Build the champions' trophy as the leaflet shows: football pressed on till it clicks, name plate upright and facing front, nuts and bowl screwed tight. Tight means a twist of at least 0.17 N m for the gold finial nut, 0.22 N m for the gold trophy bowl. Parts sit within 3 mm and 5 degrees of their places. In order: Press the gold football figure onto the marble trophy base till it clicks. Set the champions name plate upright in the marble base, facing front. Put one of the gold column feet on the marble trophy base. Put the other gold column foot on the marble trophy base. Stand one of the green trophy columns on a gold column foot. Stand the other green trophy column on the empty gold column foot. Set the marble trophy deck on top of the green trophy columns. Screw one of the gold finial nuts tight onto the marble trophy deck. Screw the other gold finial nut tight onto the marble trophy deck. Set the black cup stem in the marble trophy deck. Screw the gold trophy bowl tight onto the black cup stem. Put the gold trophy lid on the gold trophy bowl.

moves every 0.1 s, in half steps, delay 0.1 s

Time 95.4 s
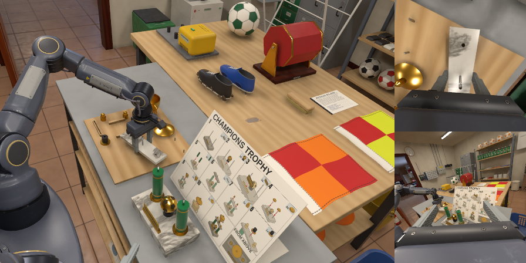C540 R504632317531507595594513468110e425585287 L473710468500600500434500425056e399629480

L539422446500508500500
L544420439500508500500
L543420437499508498500
L543418437499508498500
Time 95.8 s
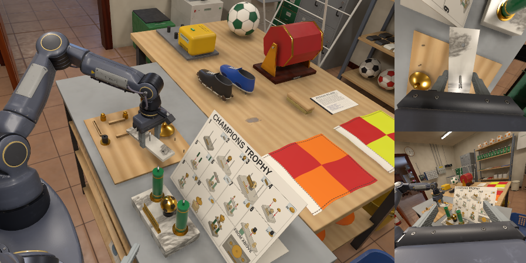C540 R504632317531507595594513468110e426585287 L481694456499600500431499428056e406624476

L542418439500508500500
L543420435500508500500
L539428430500508500500
L535438422500508500500
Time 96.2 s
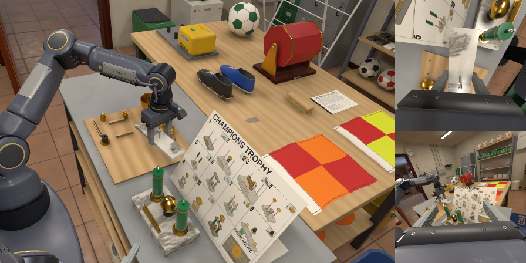C540 R504632317531507595594513468110e426585287 L491678443500600500426500432056e415618469

L533448413499510498500
L527462406499508498500
L521474401500508500500e554500461
L518486398500508500500
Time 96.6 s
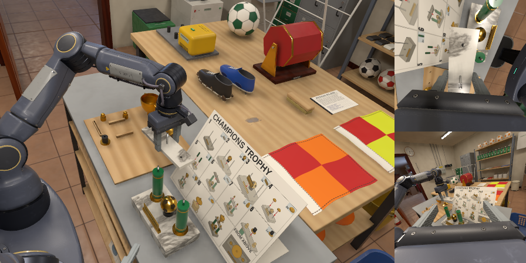C540 R504632317531507595594513468110e426585287 L497668425500600500423500437056e426615461

L514494397500508500500
L511498400499508498500
L509500409499508498500
L506512438
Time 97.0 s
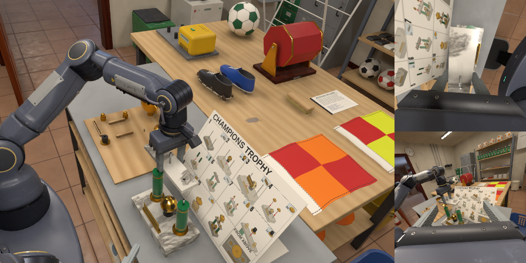C540 R504632317531507595594513468110e425585287 L501668403500600500419500442056e437615451

L502522470
L497518490
hold
hold
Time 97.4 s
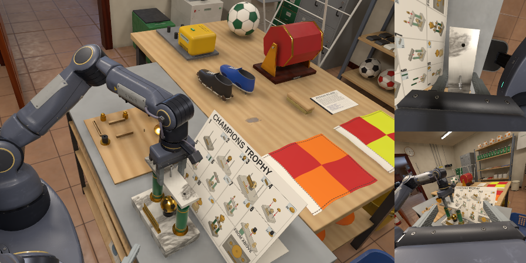C540 R504632317531507595594513468110e425585287 L502672397500600500418500443056e442617447

hold
L499506502500502500500
L499516502
L498520501
L498516499
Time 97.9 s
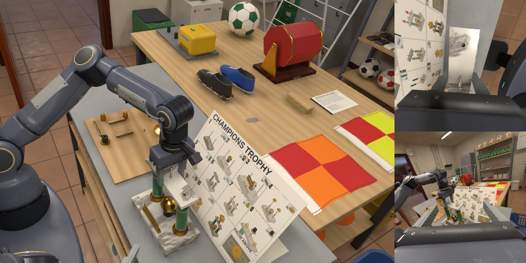C540 R504632317531507595594513468110e425585287 L502673397500600500418500443056e442617448

hold
L496500501
hold
hold
L498500501
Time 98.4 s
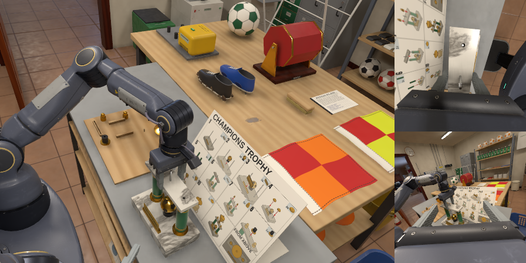C540 R504632317531507595594513468110e425585287 L502676397500600500418500443056e442618448

L498504501
L496508501
L496510501
L496508501
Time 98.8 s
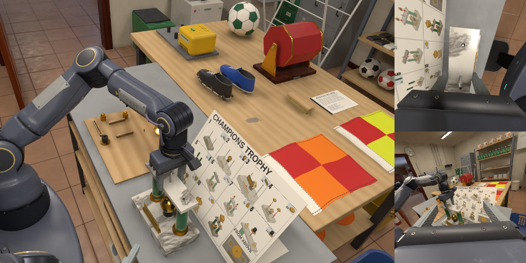C540 R504632317531507595594513468110e425585287 L502678397500600500418500443056e442619449

hold
hold
hold
L498498501
L498496501
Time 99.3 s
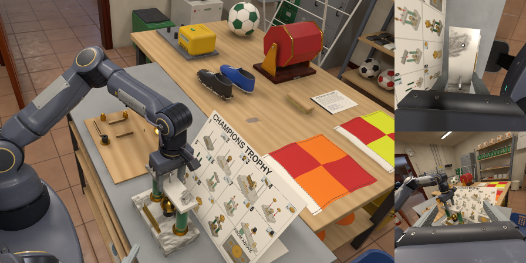C540 R504632317531507595594513468110e426585287 L502678397501600499418500443056e442619449

hold
L500496500
L500496500500498500500
L500496500
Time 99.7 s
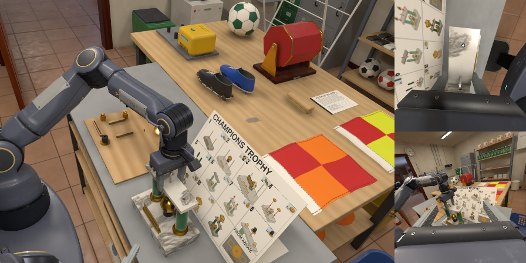C540 R504632317531507595594513468110e426585287 L502678397500600500418500443056e443619449

L498498501
hold
L498498501
hold
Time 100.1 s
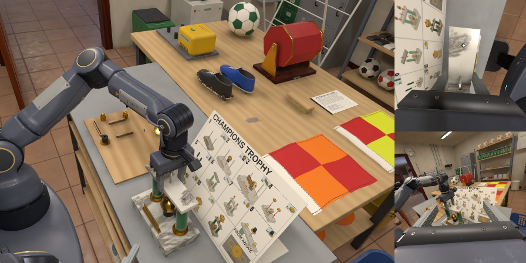C540 R504632317531507595594513468110e425585287 L502679397500600499418500443056e443619449

hold
L496506499
L496514499500502500500
L496510501
L496502501
hold
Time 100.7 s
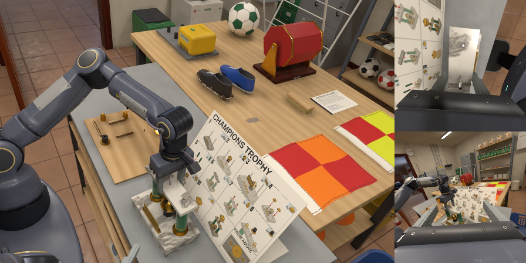C540 R504632317531507595594513468110e425585287 L502681397499600500418499443056e443620449

hold
L498500501499500498512
hold
hold
hold
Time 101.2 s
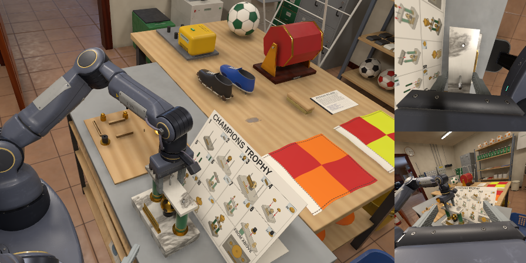C540 R504632317531507595594513468110e426585287 L502681397500600500418500443065e443620449

hold
hold
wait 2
L496478501
L496458501
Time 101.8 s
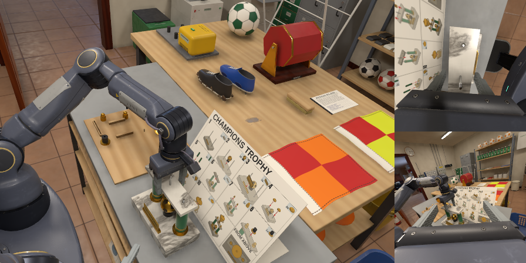C540 R504632317531507595594513468110e426585287 L502681397500600500418500443068e443620449

L497440503
L492438510500496500472
L482448532500484500500
L471466555500472500500e456484530
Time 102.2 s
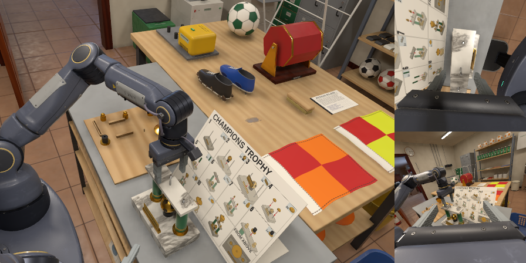C540 R504632317531507595594513468110e425585287 L501669399500600500419500442068e440616448

L463484578500462500500
L459500587500458500500
L458510590500456500500
L457518588501456502500
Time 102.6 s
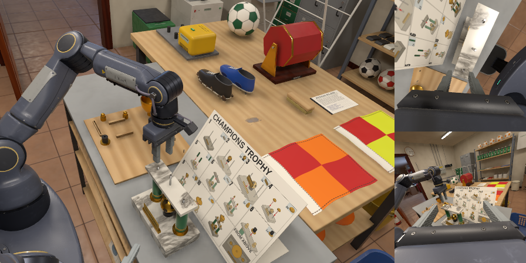C540 R504632317531507595594513468110e426585287 L494667415501600500438500422040e429612455

L457524588501456502500
L457528588500456500500
L459530587500456500500
L461530585500456500500
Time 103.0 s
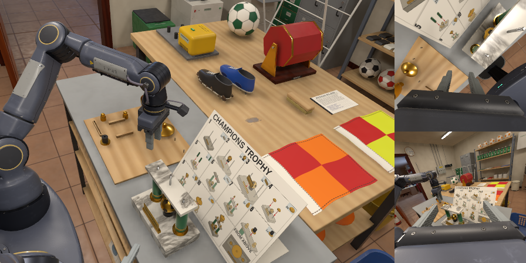C540 R504632317531507595594513468110e426585287 L485672433500600500466500406040e414610462

L460528583500456500500e445498519
L457528586500456500500
L459528586500456500500
L461528585500456500500
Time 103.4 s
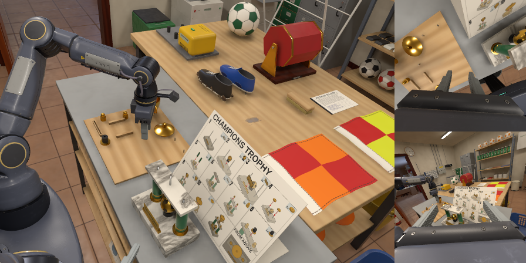C540 R504632317531507595594513468110e426585287 L477679451500600499498499400040e402609466

L459530586500456500500
L459530586502456499500
L461528585502456499500
L461528587500456500500
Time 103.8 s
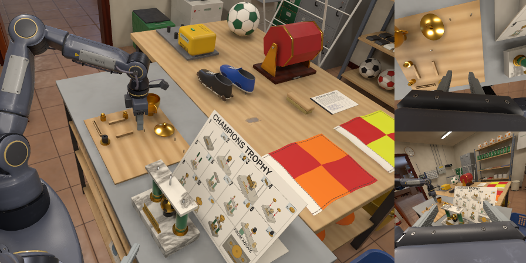C540 R504632317531507595594513468110e426585287 L469685469501600500530500405040e393608467

L461530585500456500500
L459532586501456502500
L459530586502456501500e481520515
L461528585502456499500
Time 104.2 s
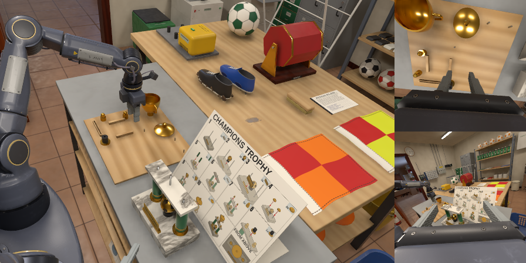C540 R504632317531507595594513468110e426585287 L461692487500600499558500419040e389610469

L459528587502456499500
L459528586500456500500
L460530583500456500500
L463528578500458500500
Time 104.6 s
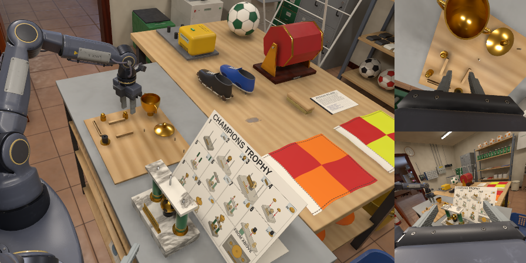C540 R504632317531507595594513468110e426585287 L453698506500600500581500442040e386615473

L469522564502468499500
L477514545502476499500
L487506522
hold
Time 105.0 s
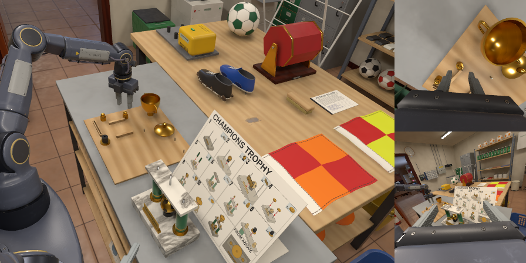C540 R504632317531507595594513468110e426585287 L447702518500600500592500461040e385620476

L499498498
hold
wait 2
L499498496
L501496496
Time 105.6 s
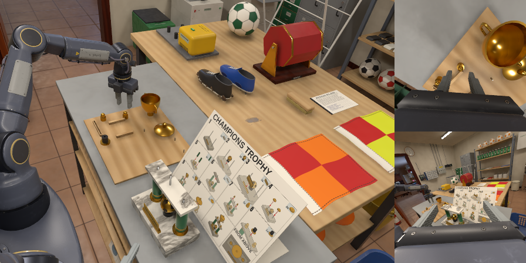C540 R504632317531507595594513468110e426585287 L447702518500600500592500461040e385620476

hold
hold
hold
L498518499
L499538498
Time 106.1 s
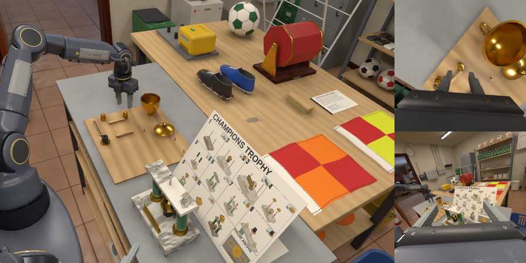C540 R504632317531507595594513468110e426585287 L448702518500600500592500461040e385620476

L499552498
L500550500
L498546501500498500500
L498538499500498500460
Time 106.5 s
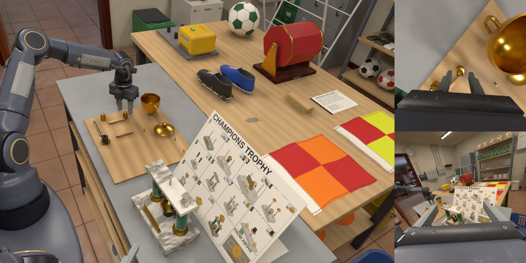C540 R504632317531507595594513468110e426585287 L448712518500600500592500460040e386624478

L498524499
hold
hold
hold
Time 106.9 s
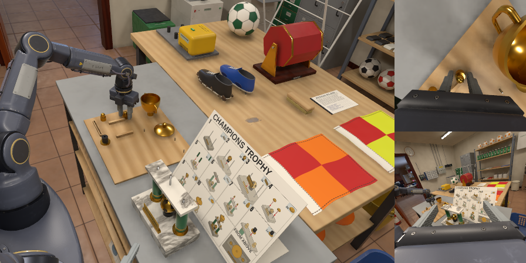C540 R504632317531507595594513468110e426585287 L448717518500600500592500461026e387627480

L499498498
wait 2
L499478498
L502460493
L518452473500496500500
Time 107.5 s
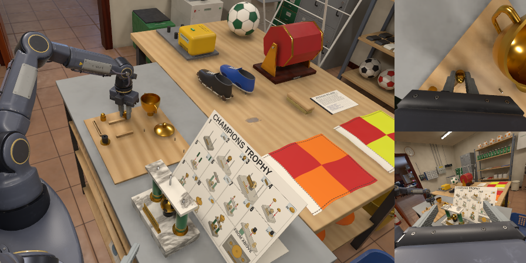C540 R504632317531507595594513468110e426585287 L448716518500600500592500461023e387626479

L534454448500490500500
L548458425500484500500
L555464413500482500500
L559468410500482500500
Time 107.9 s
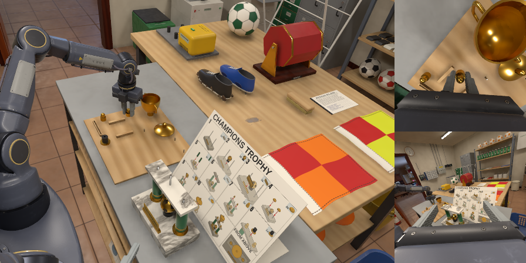C540 R504632317531507595594513468110e426585287 L454707509500600500595500467023e389619476

L562466407500482500500
L560466407500480500500
L560468407500480500500e537484482
L560468407500480500500
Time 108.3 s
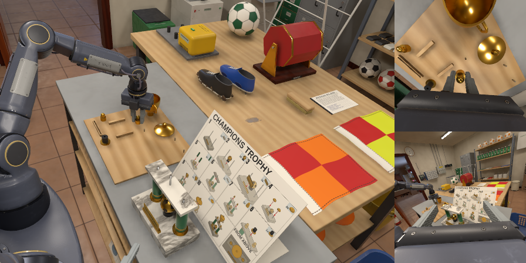C540 R504632317531507595594513468110e426585287 L467701490500600500598500480023e396613471

L560466407500482500500
L559466410499482498500
L557468412498482499500
L559468410498480501500
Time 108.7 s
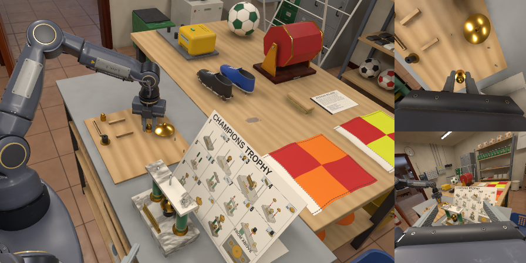C540 R504632317531507595594513468110e425585287 L480694471500600501600500494023e405610466

L559468410500480500500
L559468410500482500500
L560466407499482498500
L561466409499482498500
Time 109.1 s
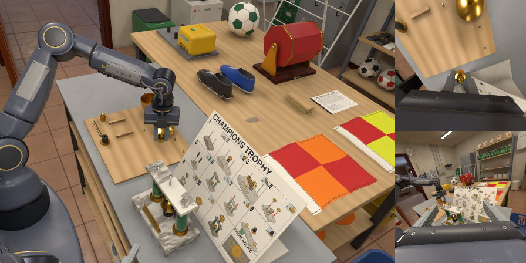C540 R504632317531507595594513468110e425585287 L492688452500600500600500508023e417609460

L557468412500482500500
L559468410500482500500
L559468410500480500500
L556468408499480498500
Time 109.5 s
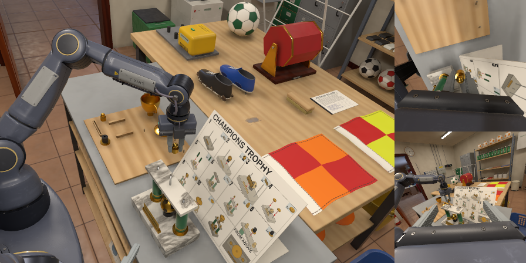C540 R504632317531507595594513468110e425585287 L505681434500600500598500521023e430609451

L551468406499480498500
L538468401500480500500
L522468395500480500500
L502470392499480498500e525494448
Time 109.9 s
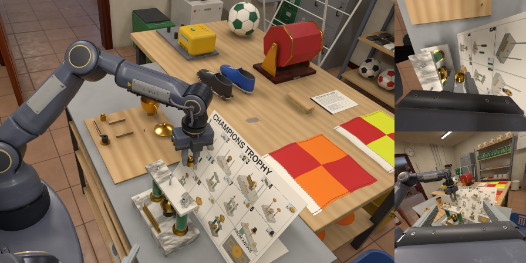C540 R504632317531507595594513468110e425585287 L516675414500600500594500535023e442610439

L486472392499482498500
L475474397500482500500
L473480408500484500500
L478500433500488500500
